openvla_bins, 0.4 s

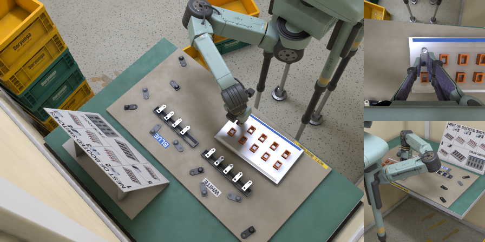R 221 -9 1448, 22 27 94, 74 57 -34, 14. Base. Camera 1376, -8 -43 -90

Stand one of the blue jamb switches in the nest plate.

129 128 129 128 128 128 16 128 128 128
